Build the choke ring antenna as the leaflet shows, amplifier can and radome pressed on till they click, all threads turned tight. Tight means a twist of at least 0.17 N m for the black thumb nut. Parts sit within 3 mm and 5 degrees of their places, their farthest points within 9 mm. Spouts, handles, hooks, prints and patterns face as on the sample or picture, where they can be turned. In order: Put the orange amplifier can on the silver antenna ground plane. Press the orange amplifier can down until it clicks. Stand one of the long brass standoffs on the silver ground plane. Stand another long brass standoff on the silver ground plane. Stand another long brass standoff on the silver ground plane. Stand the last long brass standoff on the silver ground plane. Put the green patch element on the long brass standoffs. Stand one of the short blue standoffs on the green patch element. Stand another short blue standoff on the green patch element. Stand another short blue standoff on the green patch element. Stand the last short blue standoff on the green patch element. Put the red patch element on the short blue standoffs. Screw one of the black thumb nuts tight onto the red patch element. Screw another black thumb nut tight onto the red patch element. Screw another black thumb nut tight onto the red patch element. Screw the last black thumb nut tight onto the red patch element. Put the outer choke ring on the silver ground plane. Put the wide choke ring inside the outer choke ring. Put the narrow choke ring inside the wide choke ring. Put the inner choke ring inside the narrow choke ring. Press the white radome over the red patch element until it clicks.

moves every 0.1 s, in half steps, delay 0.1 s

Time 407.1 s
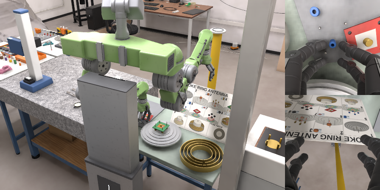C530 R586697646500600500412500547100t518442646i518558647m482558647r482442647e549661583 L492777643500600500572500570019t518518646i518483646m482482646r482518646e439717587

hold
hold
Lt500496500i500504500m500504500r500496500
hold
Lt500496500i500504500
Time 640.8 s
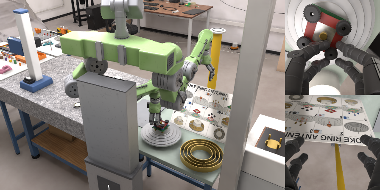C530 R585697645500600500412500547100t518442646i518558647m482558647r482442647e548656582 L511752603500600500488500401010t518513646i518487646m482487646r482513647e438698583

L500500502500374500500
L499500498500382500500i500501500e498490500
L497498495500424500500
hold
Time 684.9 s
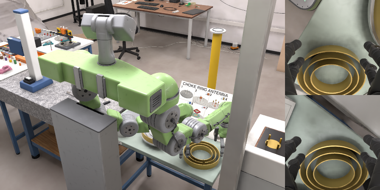C530 R603765560500600500503500400111t518436646i518564647m482563647r482436647e548694506 L547765558500600500497500600112t519564647i518436647m482436647r482564647e473708537

R498500500 L500500502
R500510500 L501510502
R500520500 L502522500
R498532500 L500534500
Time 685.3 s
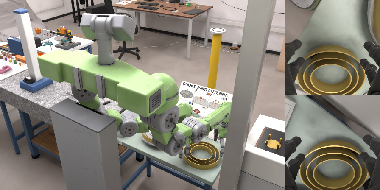C530 R604766560500600500503500400111t518436646i518564647m482563647r482436647e548694506 L547766559500600500497500600112t519564647i518436647m482436647r482564647e473708538

R496538499 L500538500
R496534499 L498534500
R498522500 L498524500
R496512499 L496512499
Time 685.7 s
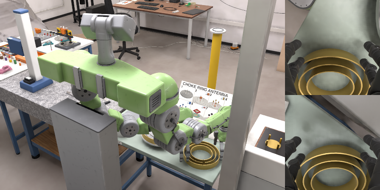C530 R604773561500600500503500400111t518436646i518564647m482563647r482436647e549696507 L548773559500600500497500600112t519564647i518436647m482436647r482564647e474709538

hold
hold
hold
R494498499 L502498500
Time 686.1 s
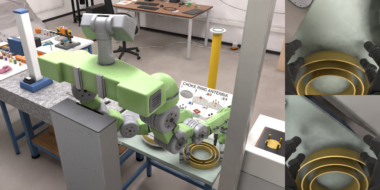C530 R604775561500600500503500400111t518436646i518564647m482563647r482436647e549696507 L548775559500600500497500600112t519564647i518436647m482436647r482564647e473709538

R490498500 L506498499
R488498499 L506498499
R488498499 L506498499
R488498497 L506498499
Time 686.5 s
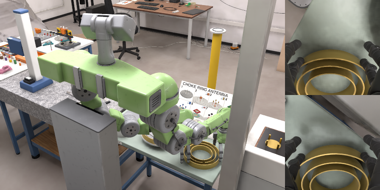C530 R603775561500600500503500400111t518436646i518564647m482564647r482436647e549697507 L549775559500600500497500600112t519564647i518436647m482436647r482564647e475709538

R488496499 L506496499
R490482500 L504480499
R490464500 L502460500
R485438505m500499500 L497432505500500498500r500497501
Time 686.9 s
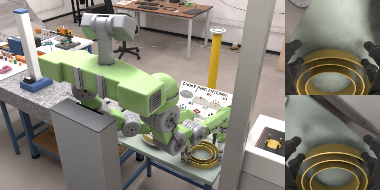C530 R602773561501600500504500400111t518436646i518564647m482565647r482436647e548697506 L550773559499600500497500600112t519564647i518436647m482435646r482566646e475708538

R475418511 L487412511m500502501
R460408523 L472404522
R444410536m500498500 L457408535m500503501
R431422550r500501500 L442418548r500496501
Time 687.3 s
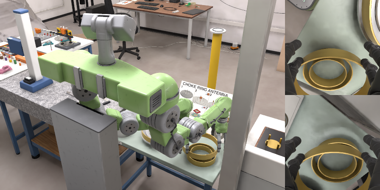C530 R599759563501600500504500400111t518436646i518564647m482565646r482435647e545694506 L547760561500600500498500600112t519564647i518436647m482434646r482565646e473706539

R421434557 L433430558m500504501e469492519
R416448562m500497500 L426446563
R410458567r500502500e484488523 L423456566e461484518
R408472567 L419468565m500505500r500495501
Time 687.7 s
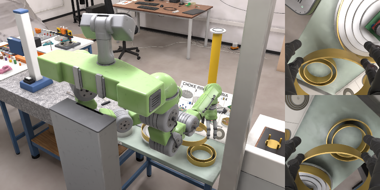C530 R584745576501600500504500400111t518436646i518564647m482565646r482435646e540689511 L531745574500600500498500600112t519564647i518436647m482434647r482565646e465704542

R406480568r500503500 L417478567
R404492568m500497501 L417490567
R404496570 L416494569m500505501r500494501
R405500572 L416498569
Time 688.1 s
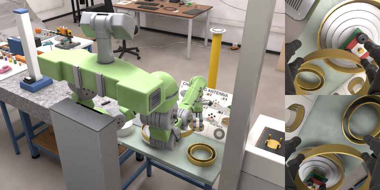C530 R569742588501600500503500400111t518436646i518564647m482565646r482435646e534687519 L516742586500600500498500600112t519564647i518436647m482435646r482565646e456703544

R406502568r500503501 L419500567m500506502r500494501
R416502560m500496501e471474545 L428502561
R429506549 L439506549r500493501
R452522530 L463520528
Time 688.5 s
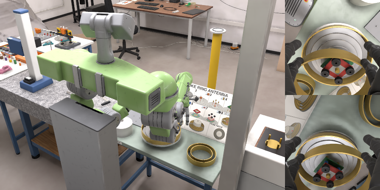C530 R552743602501600499504499400111t518436646i518564647m482565646r482435646e528683528 L500743600500600499498501600112t519564647i518436647m482435646r482565646e449704547

R473538512m500496501r500504501 L485536511m500507502
R487542501 L500540500
R494534499 L505532497r500493502
R495520497 L507516497m500508501
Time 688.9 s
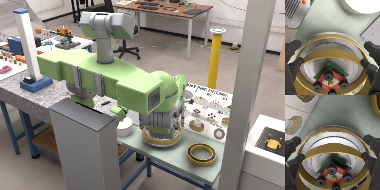C530 R546750606501600499504499400111t518436646i518564647m482565646r482435646e526683532 L494750605499600499497501600112t519564647i518436647m482435647r482565646e447708548

Rm500495501 L505506497
Lr500492502
hold
Rm500495501
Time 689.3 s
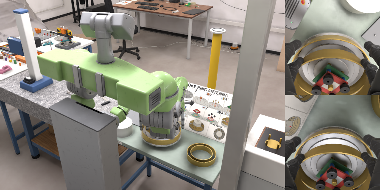C530 R546752606501600500503500400111t518436646i518564647m482564646r482435646e526685532 L494752605499600500498500600112t519564647i518436647m482435646r482565646e447710547

R495506497m500495502r500505502 L507504496r500491502
R497520497 L509518496m500508502
R497532495 L510530494
R497538497r500505501 L507536496
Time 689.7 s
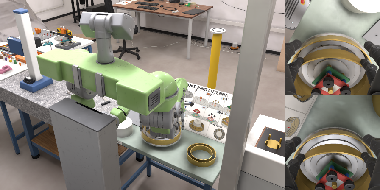C530 R546755606501600500503500400111t518436646i518564647m482565647r482436647e526685532 L494755605499600500497500600112t519564647i518436647m482435646r482565647e447711547

R495536497m500494501 L507534496m500509502r500490502
R493528496 L505526497
R493520496 L505518497
R493516496m500493501r500505500 L505512497
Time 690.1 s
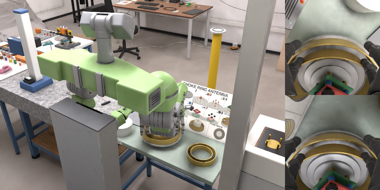C530 R547762606501600500504500400111t518436646i518564647m482565647r482436647e526687532 L494762605499600500497500600112t519564647i518436647m482436647r482565647e446714546

R495510497 L507506497
hold
Lr500489502
Lr500489501
Lt500499500m500507501r500492501
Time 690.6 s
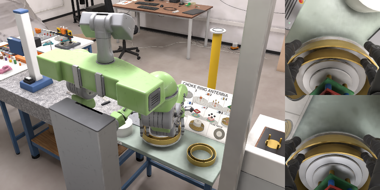C530 R547764606501600500503500400111t518436646i518564647m482564647r482436646e526687533 L494764605499600500497500600112t519564647i518436647m482435646r482565646e446714546

R497498497 L503498497t500494500i500506500m500502501r500498501
R500498498 L499498496t500488500i500511500m500501501r500500501
R503498497m500493501r500505502 L497498495i500511500m500501501
R505498497 L497498497t500493500i500511500m500501500r500499500
R505496497 L494496499t500496500i500511500m500499500r500499500
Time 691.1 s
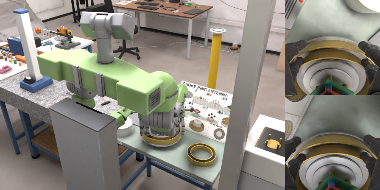C530 R547764606500600500503500400111t518436646i518564647m482562647r482438647e526687533 L494764604500600500497500600090t519553647i518446647m482435647r482566647e446715546

R505494497 L492494498t500497500i500511500
R505490497m500498501r500499500 L493492496t500497500i500511500
R507486497m500500501r500497499 L493488496t500496500i500512500r500501500
R507480497m500503499r500495498 L490482498t500496500i500512500
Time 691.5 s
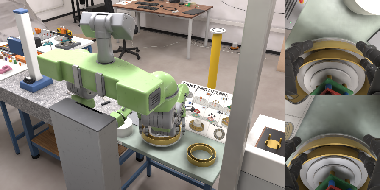C530 R548763606500600500503500400111t518436646i518564647m482559647r482441648e527687533 L493763605500600500497500600076t519550647i518458647m482435647r482565647e445715545

R507474496m500505499r500494498 L490474498t500496500i500512500
R511476486r500493498 L490468500t500496500i500506500
R517486469r500498499 L489466504500504500500t500496500i500506500
R530496443r500500501 L472464516500510500500t500496500i500504500
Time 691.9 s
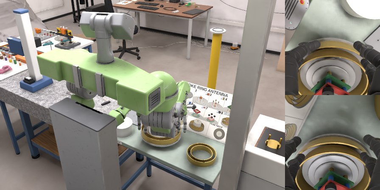C530 R550759606500600500503500400111t518436646i518564647m482563647r482436646e528686532 L491758605500600500497500600058t519545647i518470647m482434647r482566647e445713545

R541500419r500501501 L450460529500516500500t500496500
R552502401 L428464543500518500500t500496500i500502500
R555504396 L416474550500520502500
R556508394 L416484550500522502500t500497500
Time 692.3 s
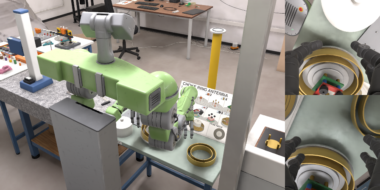C530 R558758592500600501503501400111t518436646i518564647m482563647r482436647e529694519 L482751611501600500507500600050t519540647i518474647m482434647r482566647e443711548

R558510394 L423490548502520500500t500493500
R555516398 L440494537502516500500t500489500
R551522405 L457496525501510502500t500489500
R540526427 L476498513500506502500t500495499i500509498m500511502r500488502
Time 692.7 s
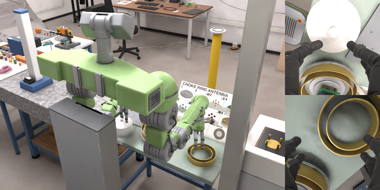C530 R570761568500600501503501400111t518436646i518564647m482563647r482436647e530701503 L466749621501600500521500598040t519531647i518475647m482434647r482566647e439710552

R526526451 Lt500501500i500501500m500500499r500499500e498488500
R514516477 Lt500498500i500499500m500504499r500496499
R504508491 L500500498502500500500m500505499r500494499
Lm500511499r500490499
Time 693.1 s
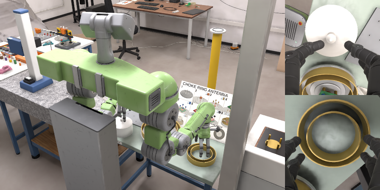C530 R575765560500600500503500400111t518436646i518564647m482563647r482436647e530704497 L464749622500600499523501597034t519527647i518477647m482439647r482561647e439709553

Lm500512500r500488500
Lm500512500r500488500
L499498496m500513500r500487500
Lm500512500r500488500
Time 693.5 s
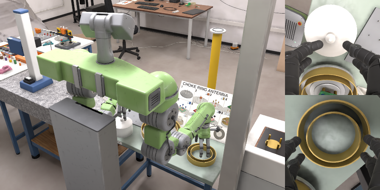C530 R575766560500600500503500400111t518436646i518564647m482563647r482436647e530704497 L464749623500600500523500597034t519525647i518475647m482451647r482549647e439709553

R501500496 Lm500512500r500488500
Lm500512500r500488500
Lm500512500r500488500
Lt500492498i500510497m500510498r500490498
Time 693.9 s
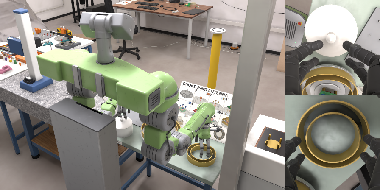C530 R575766559500600500503500400111t518436646i518564647m482563647r482436647e530704497 L464749622500600500523500597034t519525647i518475647m482467647r482532647e439709553

Lt500479492i500529488m500528491r500473491
Rt500499500i500501500m500501500r500499500 Lt500501500i500498500m500502500r500498500
Rt500491498i500509498m500509498r500492498 Lt500499500i500502500m500508499r500492499
Rt500478492i500522492m500522492r500478492 Lt500494497i500509496m500517494r500483494
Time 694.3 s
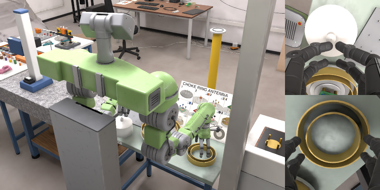C530 R575766559500600500503500400112t518435646i518564647m482564647r482435647e530704497 L464749622500600500523500597011t518516644i518488643m482483644r482517643e439709553

Rt500469484i500532485m500532485r500468485 Lt500477488i500531482m500535481r500465481
Rt500473484i500530484m500530484r500470484 Lt500479489i500529482m500531482
Rt500484488i500520488m500520488r500481488 Lt500487493i500518489m500521487r500479487
Lt500489493i500516490m500519488r500481488
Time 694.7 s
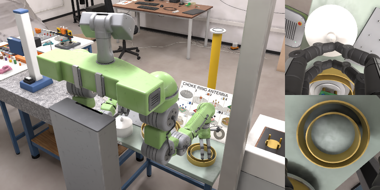C530 R575766559500600500503500400126t518403631i518597633m482597633r482403633e530704497 L464749622500600500523500597000t518508640i518498638m482495640r482505639e439709553

Lt500489493
Rt500499499 Lt500490493i500515490m500518488r500482488
Rt500501501i500498501m500498501r500501501 Lt500515506i500480508m500482507r500518507
R499510498t500505504i500494504m500494504r500505503 Lt500520506i500474508m500477507r500523507
R499524498 Li500475508r500523507
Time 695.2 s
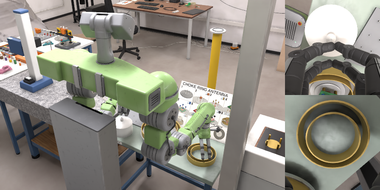C530 R575766559500600500503500400126t518399627i518602629m482602629r482398629e530704497 L464749622500600500523500597000t518510641i518497639m482494640r482506640e439709553

R499534498t500504504i500496502m500495503r500505503 Lt500509502i500486503r500513502
R499536498t500503502i500499501m500498501 Lt500502501i500496501m500496501r500504501
R499536498t500509506i500489507m500488508r500512508
R499532498t500501500i500499500m500499500r500501500 Lt500499500i500501500m500501500r500499500
